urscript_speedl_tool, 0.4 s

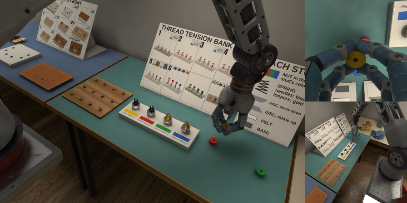R 259 466 480, -1 100 0, -83 0 56, 0, tips 19 -7 146, 18 8 145, -18 6 146, -18 -8 146. Base. Camera 575, 4 62 79, 100 -6 0

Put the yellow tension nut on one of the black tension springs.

speedl(in_tool([0.013, 0.209, -0.003, -0.01, -0.01, -0.70]), a=5)
rq_move(255)
set_thumb([0.000, 0.000, 0.000])
set_index([0.000, 0.000, 0.000])
set_middle([0.000, 0.000, 0.000])
set_ring([0.000, 0.000, 0.000])
set_base([0.000, 0.000, 0.000])
